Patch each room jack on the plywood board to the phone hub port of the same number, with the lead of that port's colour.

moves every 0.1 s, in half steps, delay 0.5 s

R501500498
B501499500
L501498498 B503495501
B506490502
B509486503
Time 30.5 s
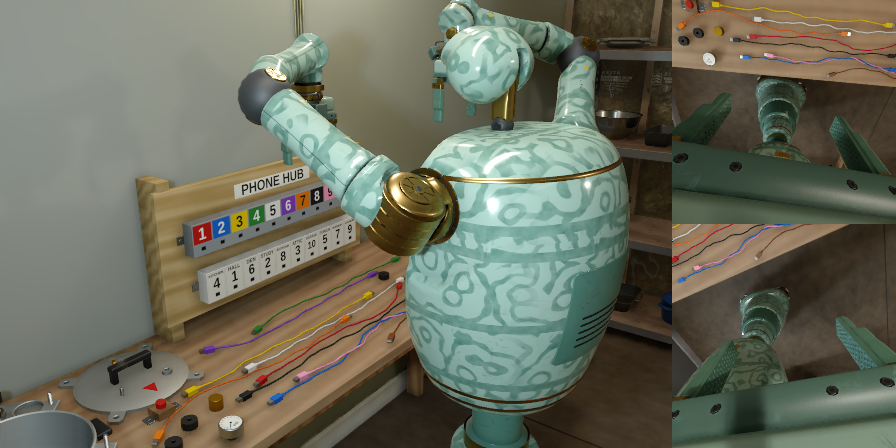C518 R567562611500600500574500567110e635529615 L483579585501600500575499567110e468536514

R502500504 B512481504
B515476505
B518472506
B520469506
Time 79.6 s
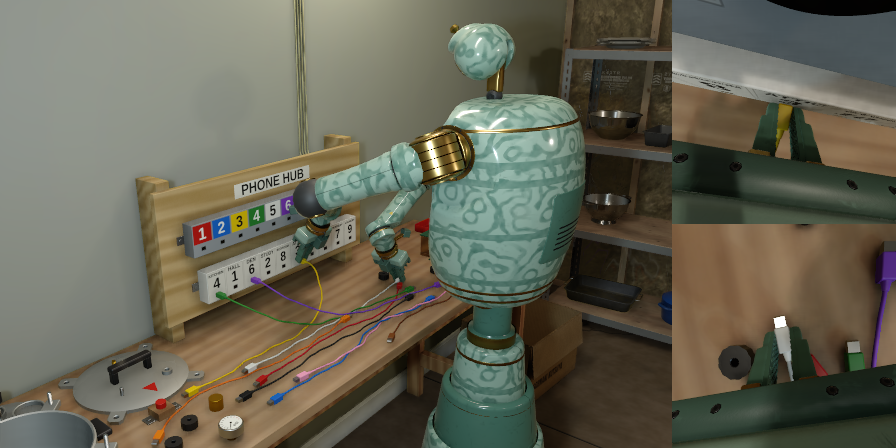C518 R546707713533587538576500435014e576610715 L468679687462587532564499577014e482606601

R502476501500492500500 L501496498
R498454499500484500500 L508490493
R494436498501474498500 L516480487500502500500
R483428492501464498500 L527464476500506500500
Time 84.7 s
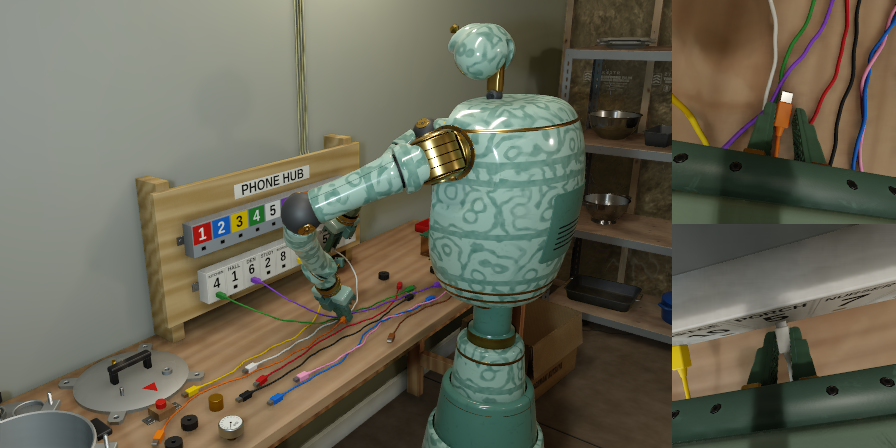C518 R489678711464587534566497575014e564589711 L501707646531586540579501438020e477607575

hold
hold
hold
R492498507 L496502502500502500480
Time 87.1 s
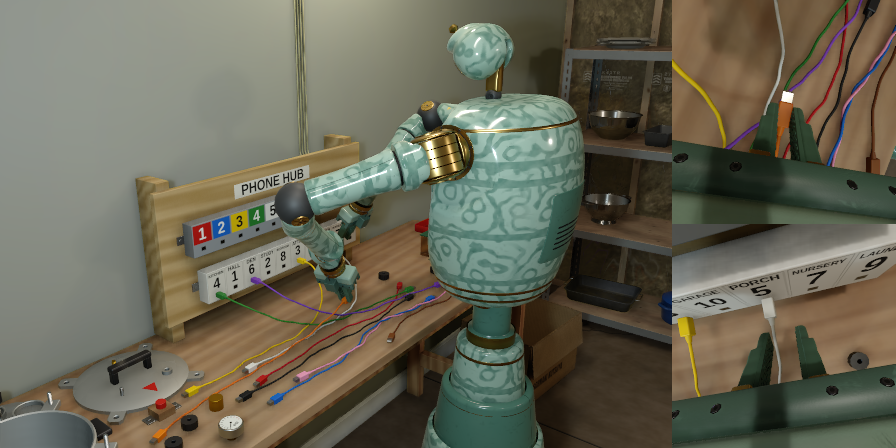C518 R506667707463587533564498577026e571574721 L503690653520587545592500460014e475600571

R624492530495496493500e635522564 L524458608502434501500e544524622
R624494537495496493500e660542559 L514474611502434501500e556518626
R623496539495496493500e680548541 L504490611502436501500e569516622
R623498539495498493500e690548518 L494508600502442501500e578516608
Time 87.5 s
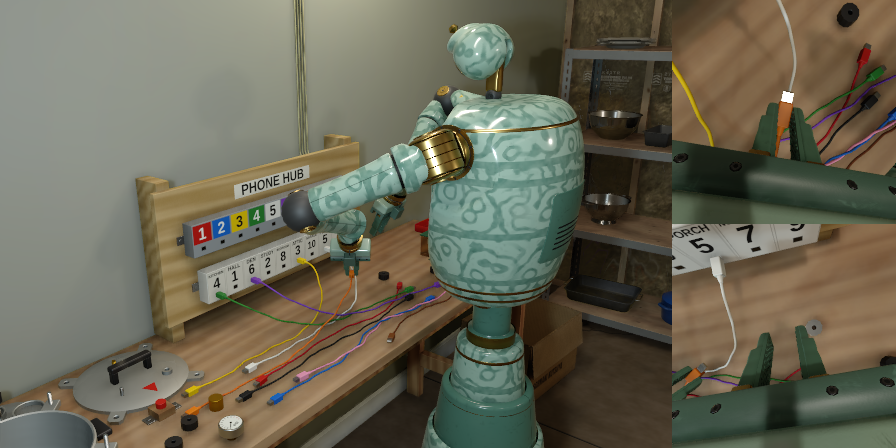C518 R532663709465589529562499579026e587566733 L508679675498586550600500505014e479609585

R617496539495498496500e691544491 L487518590502450501500e581510595
R602496535497496495500e669534471 L483518576502460501500e573502579
R584496529e637522463 L481516562500470500500
R559496519e589514466 L479510542501482498500
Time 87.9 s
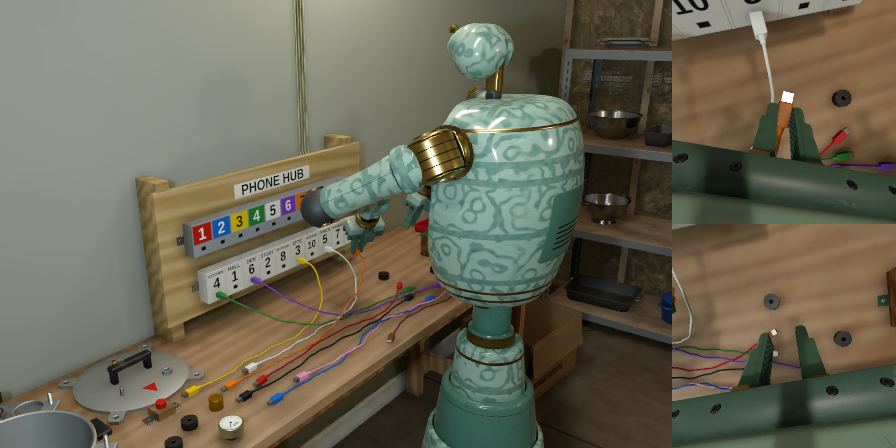C518 R558662717469592524559499581026e619573745 L510674698474586544587500550014e490614611

R535498510498500499500e554504477 L481504523501492498500
R515500504e524502489 L487502510
R504500501
L500500500
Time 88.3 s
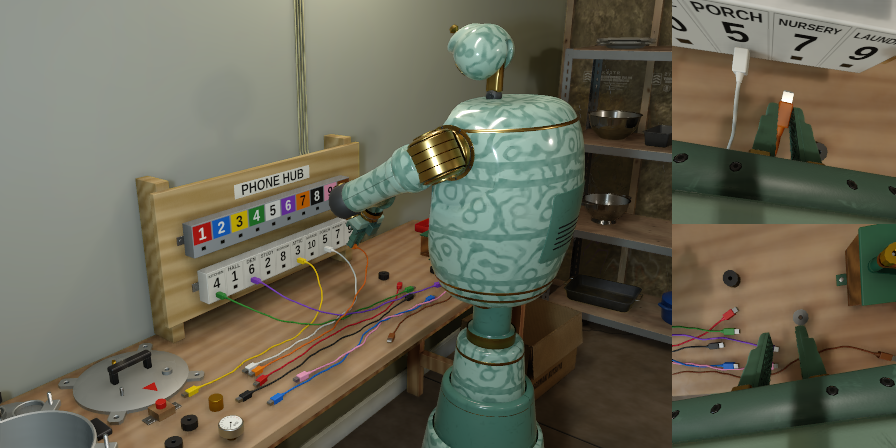C518 R580661724471594520557500582026e655580741 L507677715462586534567501574014e506615628

hold
hold
L495500503
L487502507500498500500
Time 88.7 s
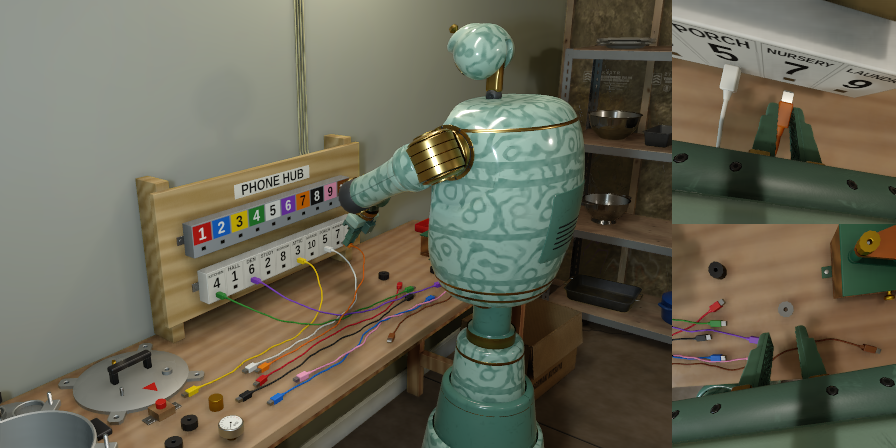C518 R585661726472594520557500582026e663581737 L504678718461586533565500576014e509613631

L484502510
L490504510502500501500
L491502508
L491500508
L487498510
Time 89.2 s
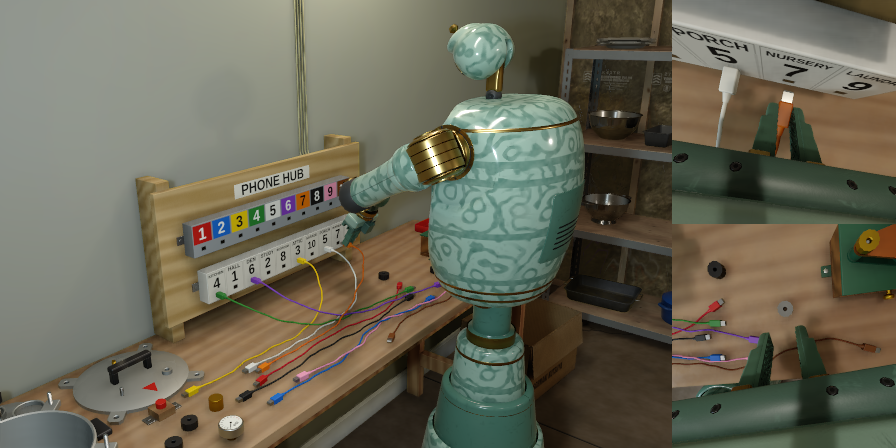C518 R585661726472594520557500582026e663581737 L503678719461586533564500577014e510613632

L484498513
L483498515
L482498516
L478498518
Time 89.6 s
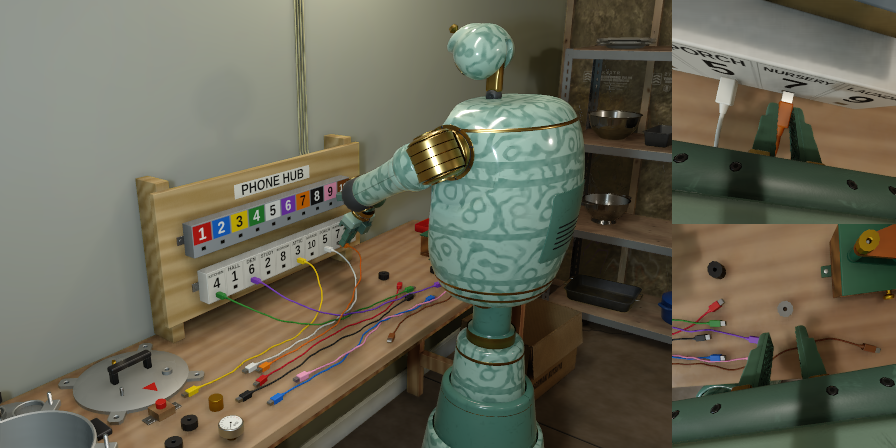C518 R585661726472594520557500582026e663581737 L501679721461586533564500577014e511613633

L477498520
L477500520
hold
L478500518
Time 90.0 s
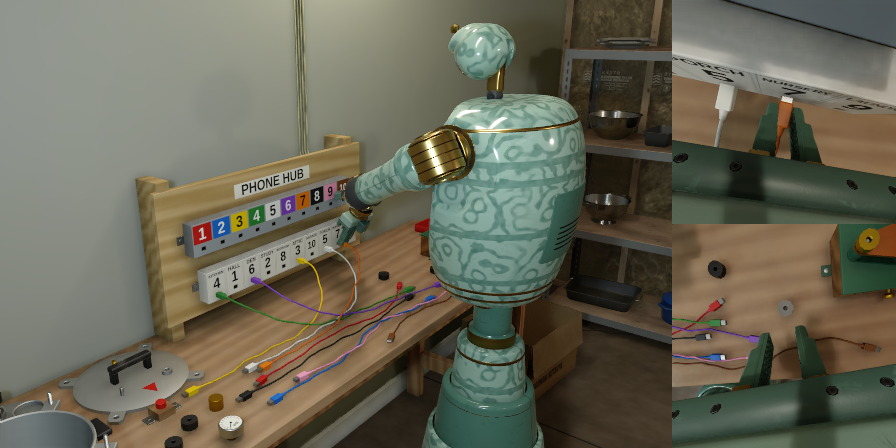C518 R585661725472594520557500582026e663581737 L500679721462587532564500577014e513612635

hold
hold
L478500518509502507500
L477500520510502510500
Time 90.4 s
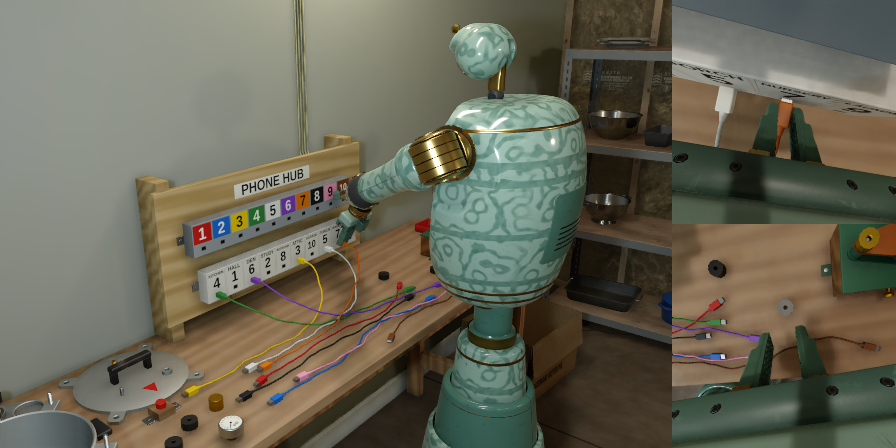C518 R585661725472594520557500582026e663581737 L499679722462587531564500577014e514611636

hold
hold
hold
L490498510
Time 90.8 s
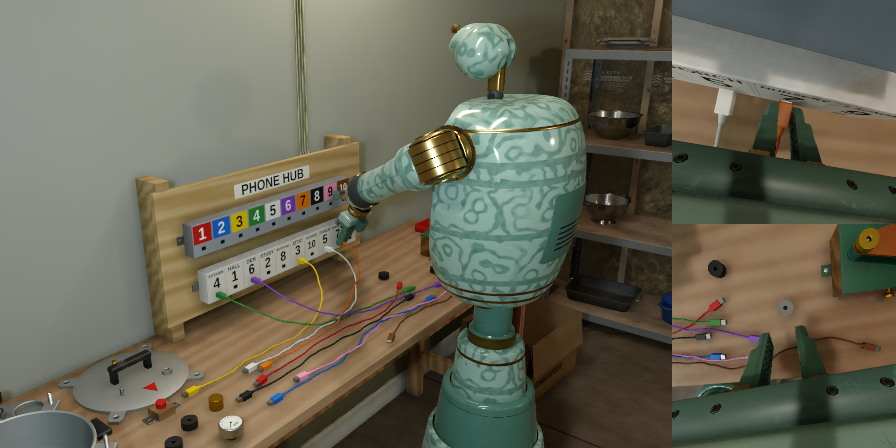C518 R585661725472594520557500582026e663581737 L499679722462587532564500577014e514612636

L500498500
L501498498
L501498498505502504500
hold
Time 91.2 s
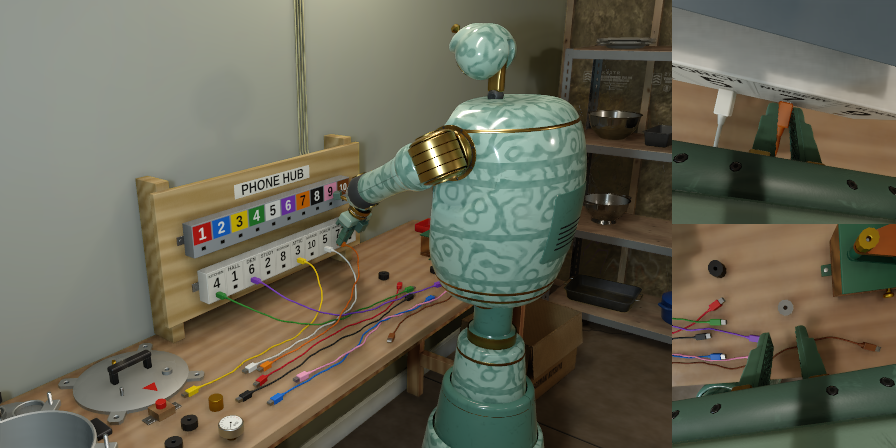C518 R585661725472594520557500582026e663581737 L499679722461586532564500577014e514612636

hold
hold
hold
L501498498503502502512
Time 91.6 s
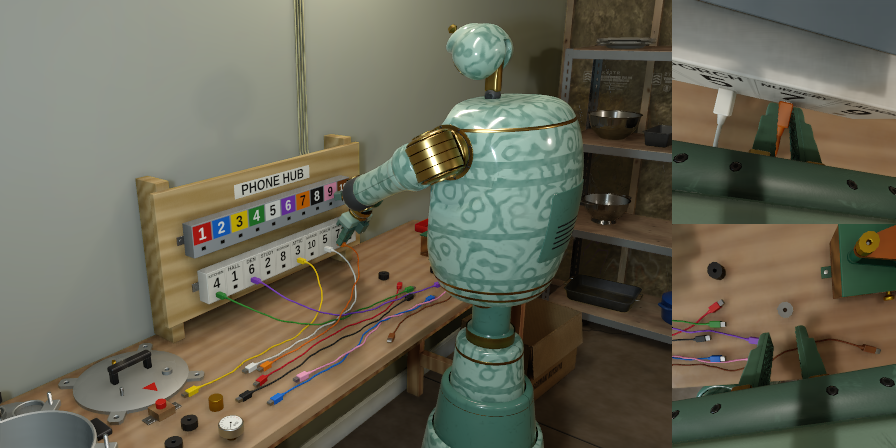C518 R585661726472594520557500582026e663581738 L499679722459585534564500577014e512613634

hold
hold
L500498500
L502498501
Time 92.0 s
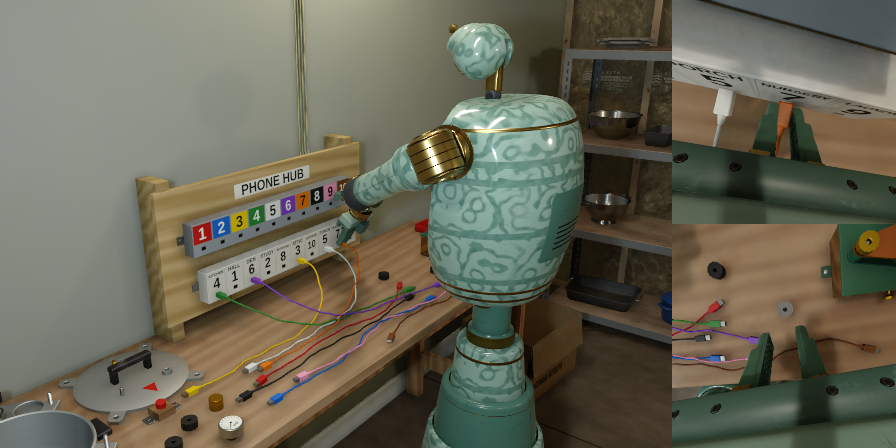C518 R585661726472594520557500582026e663581737 L499679722459585534564500577014e512613634

L507490495
L516476487
L528460468498500499500e465494480
L541448448497498498500e455494470
